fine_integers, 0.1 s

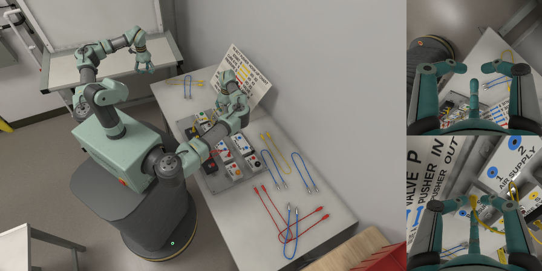R 610 -115 63, -4 -3 -100, -89 45 2, 29, tips 0 -22 146, 19 11 147, -19 11 147. L 536 405 160, 0 0 -100, 80 60 0, 29, tips 0 22 133, 20 -11 132, -19 -11 133. Base. Camera -170 -502 1044, 47 32 -82, 57 -82 0
60998,-11500,6290,16242,-26357,43,2851,0,-2228,14602,1935,1074,14656,-1922,1142,14662,53584,40511,16006,14114,28061,-77,2897,0,2232,13284,1971,-1138,13243,-1944,-1109,13293,0,0,0

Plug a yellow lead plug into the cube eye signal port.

60978,-11489,9757,16242,-26356,43,2906,0,-2228,14701,1971,1080,14668,-1961,1151,14675,53581,40500,16001,14116,28060,-79,2897,0,2224,13284,1981,-1134,13181,-1938,-1096,13300,0,5,2
